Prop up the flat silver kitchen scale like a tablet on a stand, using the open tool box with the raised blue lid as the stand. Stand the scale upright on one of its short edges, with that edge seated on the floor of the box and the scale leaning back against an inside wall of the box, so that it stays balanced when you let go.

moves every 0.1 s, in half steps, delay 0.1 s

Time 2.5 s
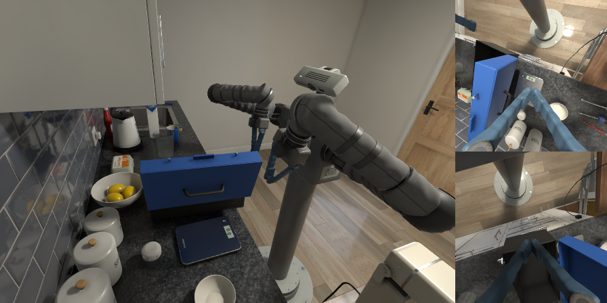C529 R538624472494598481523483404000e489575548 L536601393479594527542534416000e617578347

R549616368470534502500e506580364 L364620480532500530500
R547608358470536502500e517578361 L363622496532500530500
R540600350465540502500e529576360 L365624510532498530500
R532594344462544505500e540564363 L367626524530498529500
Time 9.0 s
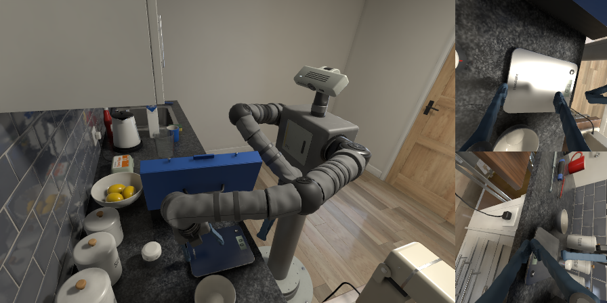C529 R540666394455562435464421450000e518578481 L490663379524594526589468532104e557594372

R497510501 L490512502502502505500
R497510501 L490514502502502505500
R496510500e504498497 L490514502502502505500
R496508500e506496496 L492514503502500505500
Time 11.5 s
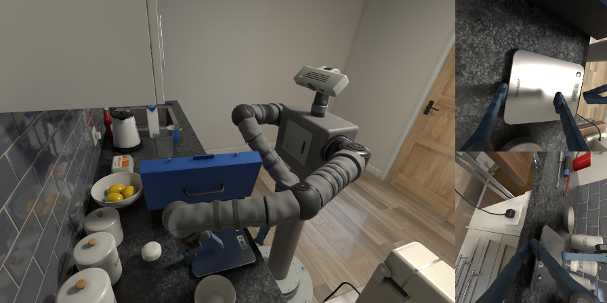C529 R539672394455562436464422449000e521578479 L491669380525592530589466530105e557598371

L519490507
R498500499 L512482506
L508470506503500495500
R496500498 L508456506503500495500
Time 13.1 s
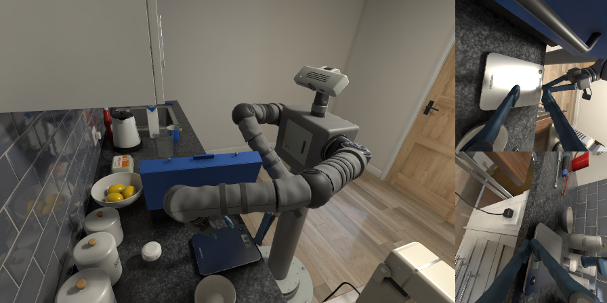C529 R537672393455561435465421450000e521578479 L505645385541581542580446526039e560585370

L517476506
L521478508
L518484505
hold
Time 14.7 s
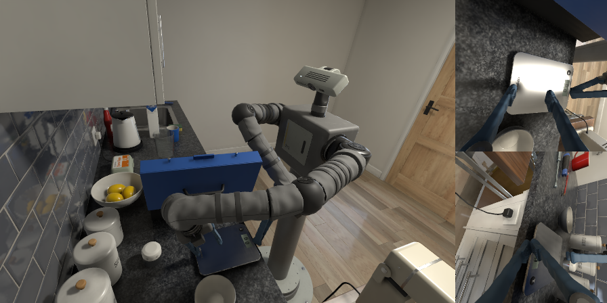C529 R537672393455561435465421450000e521578479 L492663380526592530588465531065e558593371

L483550498496500507500
L497528501497500501500
L507512504499500497500
L512504504500500496500
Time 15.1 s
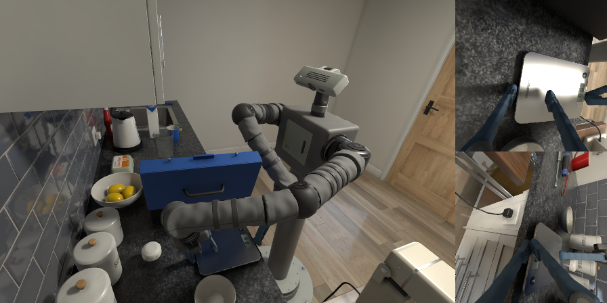C529 R537672393455561435465421450000e521578479 L490670380524593529589468531065e556598372

L510502503502500496500
L508502502
hold
hold
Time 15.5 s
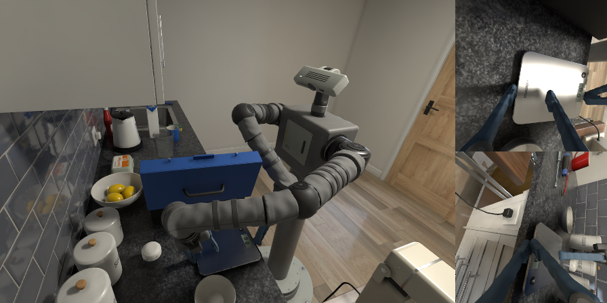C529 R537672393455561435465421450000e521578479 L491670380525593529589467531067e557598372

hold
L505494503
L507486504502500496500
R496506498 L509470505503500495500
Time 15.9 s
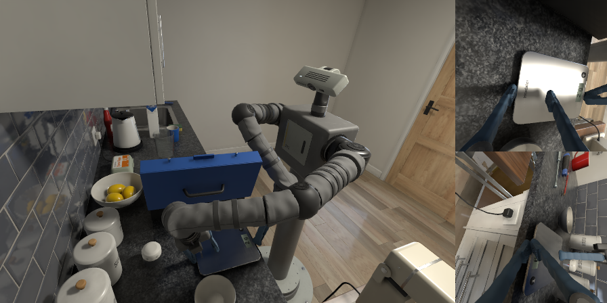C529 R537672393455561435465421450000e521578479 L491670380524593529589467531067e557598372

R495506497 L511456505504500493500
R495506497 L516442508505498489500
L523434512508498488500
R492504498 L531434514512498486500
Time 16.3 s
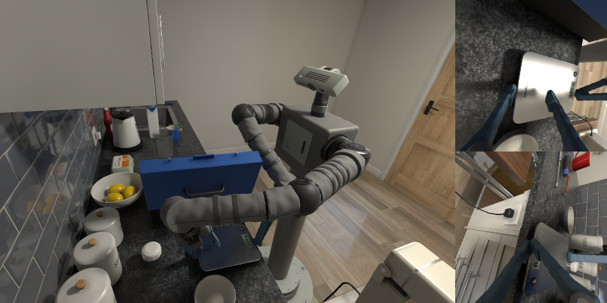C529 R537673393455562435465421450000e521578479 L492663380527592530588464531068e557595372

L537436516512498486495
L545444518513496484500
L548446520513498484500
L548450520513498484500
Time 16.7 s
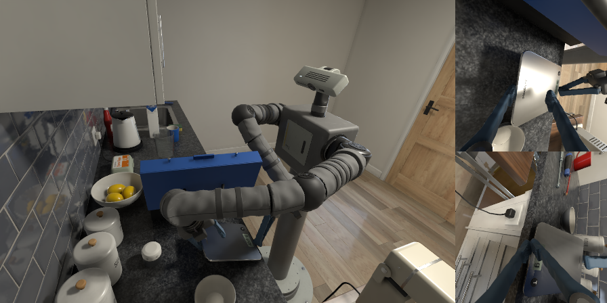C529 R538674394455562435464422449000e521579479 L497653382532588536585457530067e558590371

L549454518513498484481
L544460515509498487500
L542466515509498487460
L534468513506498488460
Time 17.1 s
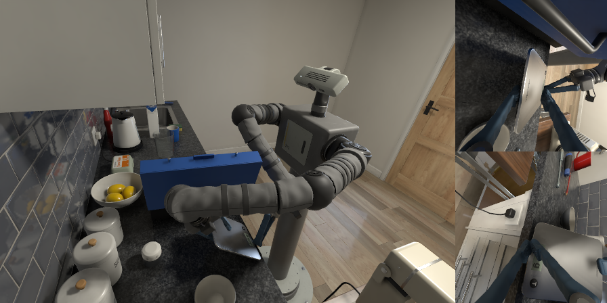C529 R538674394455562435464421449000e521579479 L504646385537583541581449528041e561586369

L528470512505500489469
R496500498502500501500 L526470511504500493500
L526474511
L521482508
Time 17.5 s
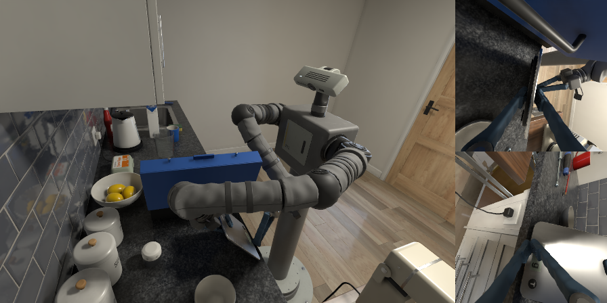C529 R536673393455562436465421450000e521578479 L508642387541580544578445528013e564583367

hold
L505494503
hold
hold
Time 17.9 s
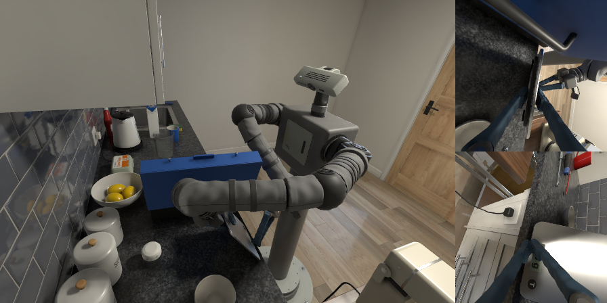C529 R536673393455562436465421449000e521578479 L510640387541580544579445527013e566582365

hold
R512496515504492502500 L504488484498494504500
R526488533512484504500 L509478469495488509500
R541474561520472505500 L514458455491478518500
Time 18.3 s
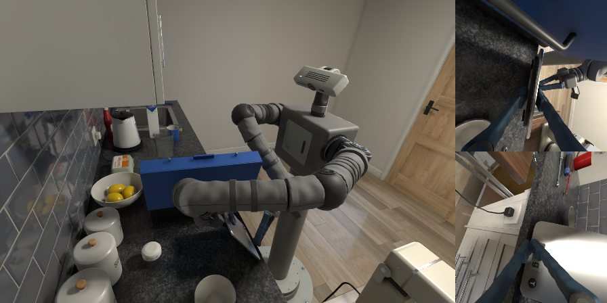C529 R537673394455562436466422448000e521578479 L510639386540580544579445529013e567582365

R546462582528464507500 L516442454487472525500e594492442
R544450603536456509500 L517422462485462530500
R541442617540450509510 L519410471482456531500
R535434630544448511507e489376597 L518398482481450529500
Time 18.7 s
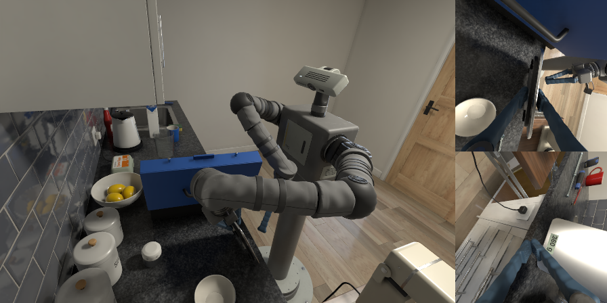C529 R544667407465570438481430432000e519568485 L513631380522588542579459545013e580580357

R526430639545446509511e497372613 L517392493480448526500
R516424645545446509500 L515386501482446522500
R505420649543448508520 L515382505484444519500
R494416649540450509500 L514378512486442515500
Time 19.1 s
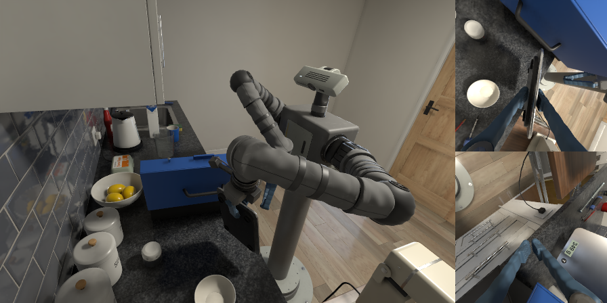C529 R547656428477582447507447415009e517548501 L515614378497594534568477570013e596578351

R484414647540452509514 L512374515487440512500
R472410643538456508500 L513368518488438510500
R463408638535458506518 L512362520490438506500
R454406634533460506500 L511352523490438506500
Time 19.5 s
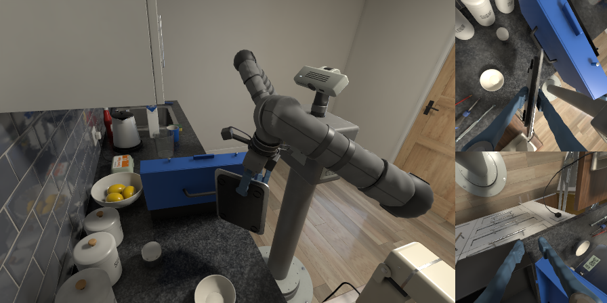C529 R544643451483590460531466411038e520531527 L518595380482596523542487590013e602572351

R449406631531462505521 L510346525491438504500
R442404628529464504500 L510338525491440504500
R436404627529468504522 L509336527492444503500
R429404623528470503500 L503334533492450503500
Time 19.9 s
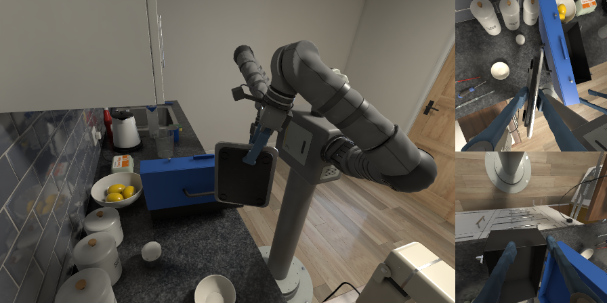C529 R535628471487595471550481415074e521528557 L519571384474596510511492599013e602559356

R423404620525472504522e515540638 L499338542493456501500
R418406618523474503500e505552623 L489348562492460503500
R413410615521478504515e502556606 L478364583490466502500
R413420604519482503500e500554583 L463396609490472502500
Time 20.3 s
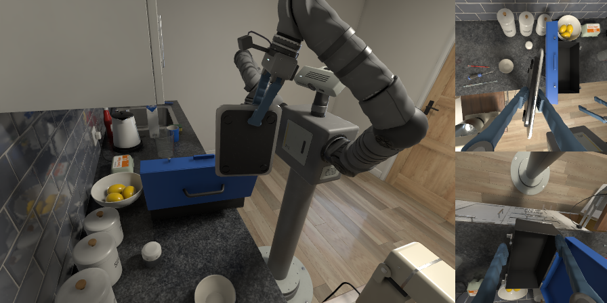C529 R523613489489598481563492422112e522535581 L519546391473596501487496599013e598540370

R418432591516486504506e499548564 L452430630493480501500
R433448569513490502500e499534542 L445464645495486502500
R450464551 L439488651496492500500
R468478531506496501500 L436502653
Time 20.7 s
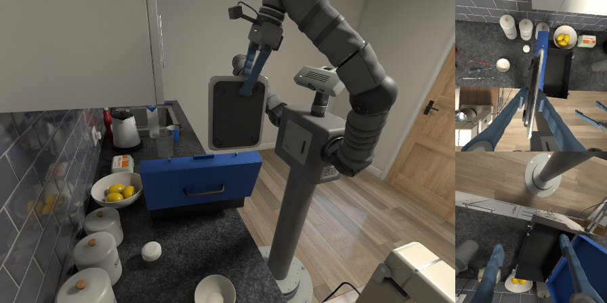C529 R511602503489599487569498427124e522543594 L511536411473596494475500597013e590527389

L434514653498498499500
L432530647
L434550639
L438582617
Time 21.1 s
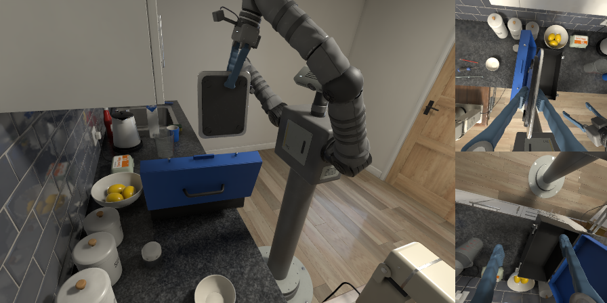C529 R508600505489599489570500428124e522544596 L500539437474596492474501597013e574526408

L446610594499500502500e420562498
L457636563
R500500500 L467652539
L477660520
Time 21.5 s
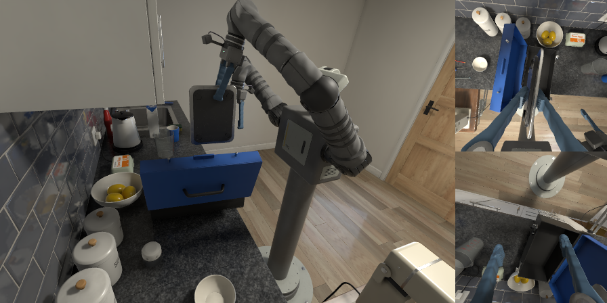C529 R508600505488599489570500428124e522544596 L492556449473596491474502596013e565534408

L485660508
L490652502e454602441
L496636500
L498610499
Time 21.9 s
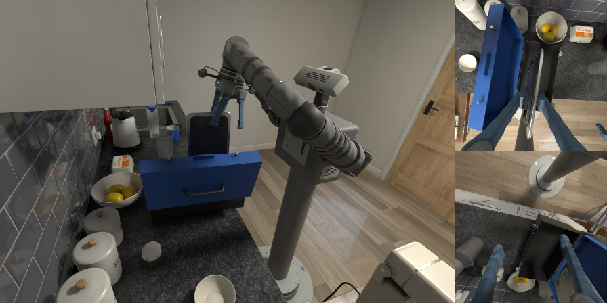C529 R508600506488599489570500428124e522544596 L490581451473596492474501596013e556549397

L501582498
L500548500
L502524501
hold
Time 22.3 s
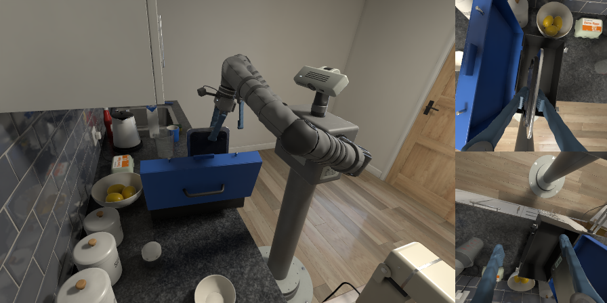C529 R508600506488599489570500428124e522544596 L489594451473596492474501596013e552560392

hold
hold
hold
L503512495
L505530487502500501500
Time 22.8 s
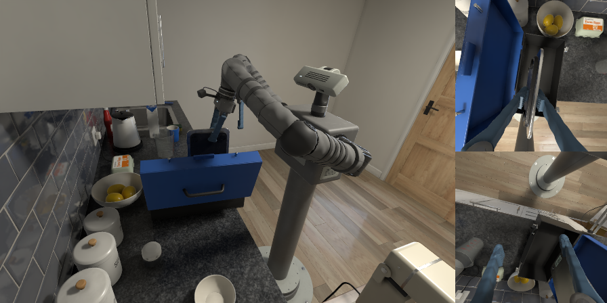C529 R508600506488599489570500428124e522544596 L489594451474596492474501596013e552561392

L507556477505502503500
L509576469507502504500
L511592465510502503500
L512602463508502502500e512598437
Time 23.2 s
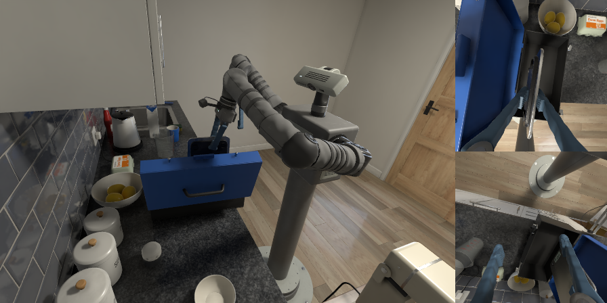C529 R508600506488599489570500428124e522544596 L490603447472596495475498597013e552567386

L513608466509502500500e514600442
L511610470
L510600476504500500500
L506584483
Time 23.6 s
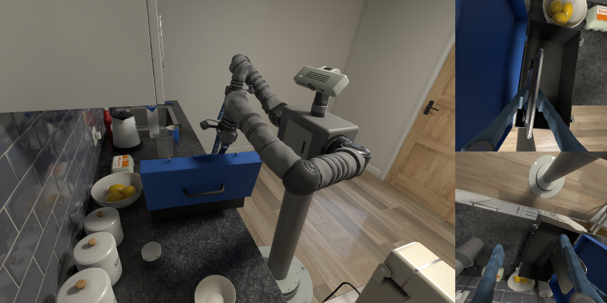C529 R508600506488599489570500428124e522544596 L492621442471596499475493597013e554582377

L506560492
L502538496502500501500
hold
hold
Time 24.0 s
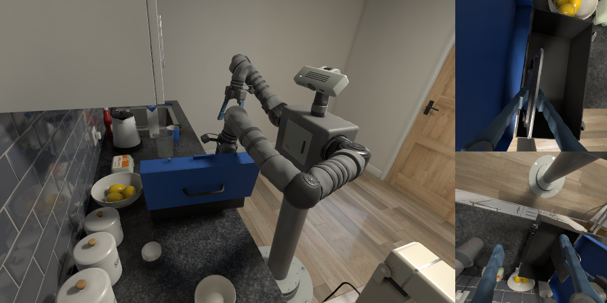C529 R508600506488599489570500428124e522544596 L493631440471596500475492597013e556591373

hold
hold
L502504501500500500517
hold
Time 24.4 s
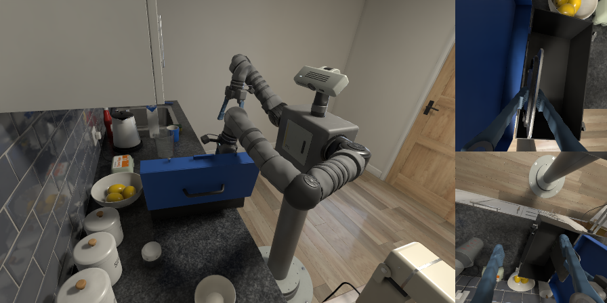C529 R508600506488599489570500428124e522544596 L492631440470596500475492597013e556591373

hold
hold
hold
hold
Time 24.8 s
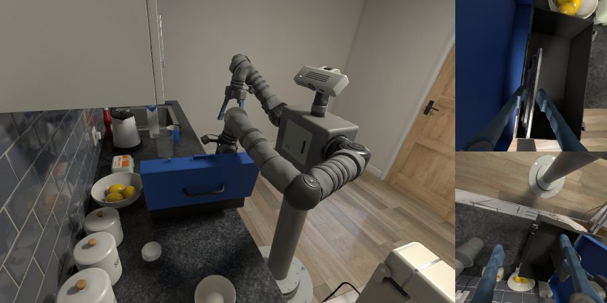C529 R508600506488599489570500428124e522544596 L493631440471596500475492597030e556592373

L500500500500500500513
hold
hold
hold
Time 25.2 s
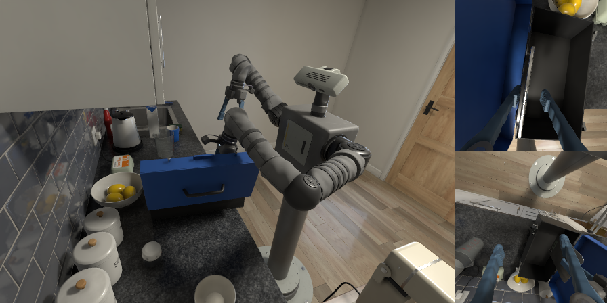C529 R508600506488599489570500428124e522544596 L493631440471596500475492597043e556592373

L500500500500500500514
hold
hold
hold
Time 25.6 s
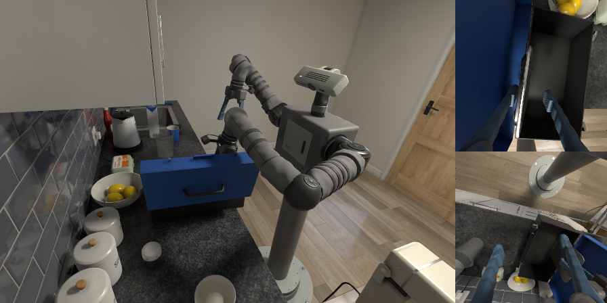C529 R508600506488599489570500428124e522544596 L493631440470596500475492597057e556592373

L500500500500500500523
hold
hold
hold
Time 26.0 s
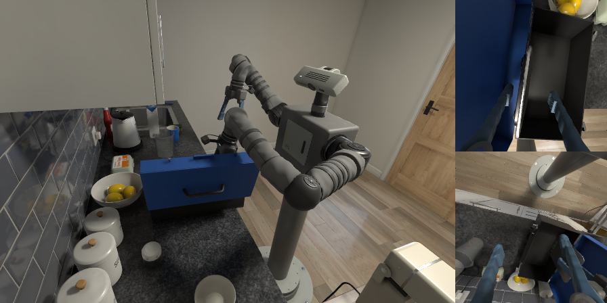C529 R508600506488599489570500428124e522544596 L493631440470596500475492597080e556592373

L500488500
L500466500496500498500
L499438502492500498500
L495412509488500496500
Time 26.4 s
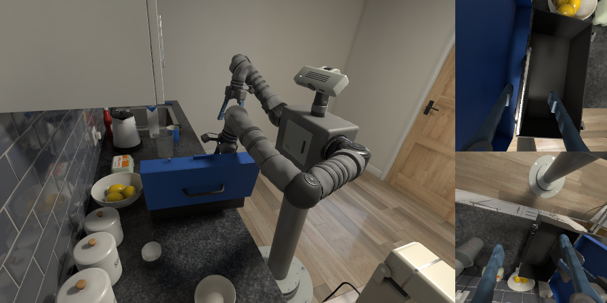C529 R508600506488599489570500428124e522544596 L493629440471596500475493597080e556590373

L494394521484500496500
L489388539484500496500
L484396557484500496500
L481408573488500496500
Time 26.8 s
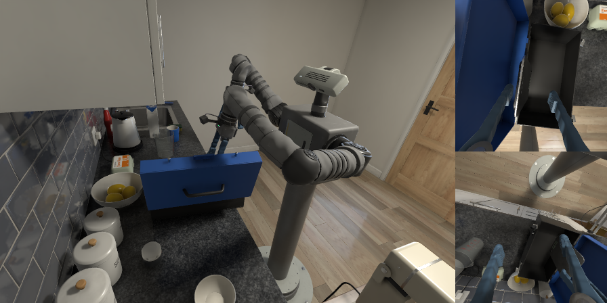C529 R508600506488599489570500428124e522544596 L491613444473596492475501597080e554576380

L480428575492500498500
L481446569
L485466551
L492482529
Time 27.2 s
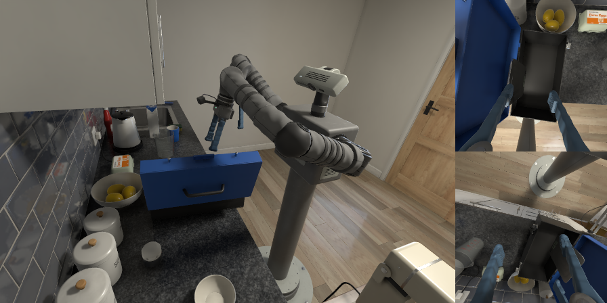C529 R508600506488599489570500428124e522544596 L488601455474596488475506597080e549563394

hold
L500498504500500500500
hold
L499500502
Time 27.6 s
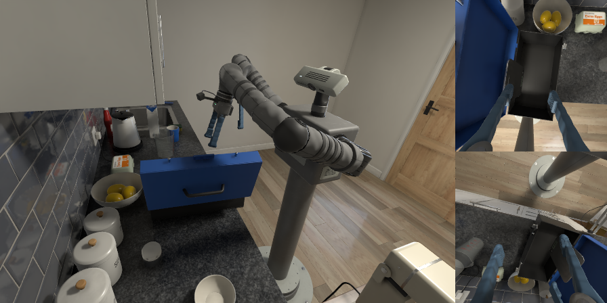C529 R508600506488599489570500428124e522544596 L488600457474596488475506597080e548561398

hold
hold
hold
hold
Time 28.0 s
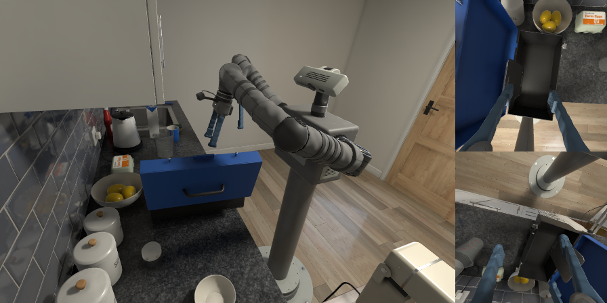C529 R508600506488599489570500428124e522544596 L488600458474596488475506597080e548561398

hold
hold
hold
hold
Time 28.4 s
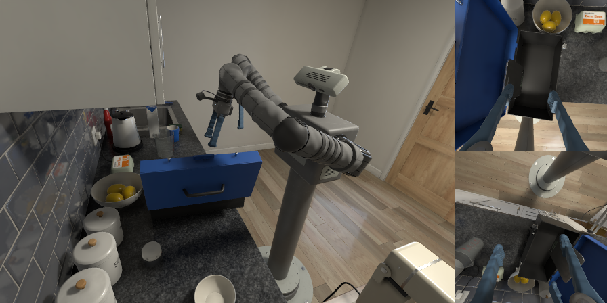C529 R508600506488599489570500428124e522544596 L488600458474596488475506597080e548561398

done
